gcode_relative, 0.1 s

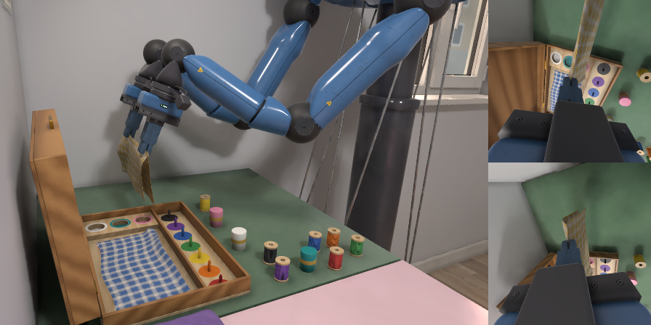R 619 -206 187, 36 0 -93, -93 0 -36, 2. L 618 -36 187, 36 0 -93, -93 0 -36, 2. Base. Camera 814 795 410, -46 -84 -29, -88 47 5

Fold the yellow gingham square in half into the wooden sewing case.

T1 G91 G1 X3.6 Y17.4 Z0.7 A0.0 B0.0 C0.0 S0.0
T2 G91 G1 X2.7 Y17.1 Z0.9 A-0.1 B-0.2 C0.0 S0.0
